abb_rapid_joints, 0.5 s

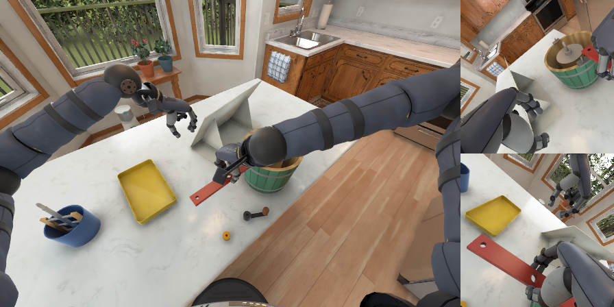R joints 109 30 -113 129 56 -54 76, 425 -8 240, 0 0 -100, 80 61 0, 27, tips 15 24 124, 23 67 125, 7 67 125, -10 43 56, -22 42 51. L joints 76 45 -64 99 81 -70 1, 569 134 293, 0 0 -100, -64 77 0, 34, tips 15 -23 124, 23 -71 126, 6 -71 126, -10 -40 67, -22 -39 60. Torso joints 873. Base. Head -2 48. Camera 129 -3 663, 67 -2 -74, -4 -100 0
T_ROB_R: MoveAbsJ [109.2,30.0,-113.3,128.5,56.4,-54.2,75.9], vmax, fine, tool0;
T_ROB_R: g_MoveTo 27.3;
T_ROB_R: Set_thumb [15.4,24.4,124.3];
T_ROB_R: Set_index [23.5,66.5,125.3];
T_ROB_R: Set_middle [6.8,66.8,125.0];
T_ROB_R: Set_ring [-10.0,42.6,56.0];
T_ROB_R: Set_little [-21.9,41.8,50.5];
T_ROB_L: MoveAbsJ [75.9,44.5,-64.4,99.4,81.3,-69.9,1.4], vmax, fine, tool0;
T_ROB_L: g_MoveTo 33.7;
T_ROB_L: Set_thumb [15.0,-22.6,124.4];
T_ROB_L: Set_index [23.3,-71.5,125.8];
T_ROB_L: Set_middle [6.0,-71.1,125.5];
T_ROB_L: Set_ring [-10.1,-40.2,66.5];
T_ROB_L: Set_little [-21.7,-38.7,60.0];
Set_torso [873.0];
Set_base [0.0,0.0,0.0];
Set_head [-2.1,48.0];

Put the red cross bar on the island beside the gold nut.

T_ROB_R: MoveAbsJ [94.2,15.2,-117.4,126.9,36.0,-63.5,94.0], vmax, fine, tool0;
T_ROB_R: g_MoveTo 12.6;
T_ROB_R: Set_thumb [16.4,38.9,120.7];
T_ROB_R: Set_index [22.5,59.2,123.4];
T_ROB_R: Set_middle [6.4,59.5,122.5];
T_ROB_R: Set_ring [-10.4,42.1,56.6];
T_ROB_R: Set_little [-21.4,41.4,51.3];
T_ROB_L: MoveAbsJ [75.9,44.5,-64.4,99.5,81.3,-70.0,1.5], vmax, fine, tool0;
T_ROB_L: g_MoveTo 34.3;
T_ROB_L: Set_thumb [15.2,-22.3,124.5];
T_ROB_L: Set_index [23.2,-71.6,125.9];
T_ROB_L: Set_middle [6.0,-71.7,125.3];
T_ROB_L: Set_ring [-10.1,-40.2,66.6];
T_ROB_L: Set_little [-21.1,-38.7,59.4];
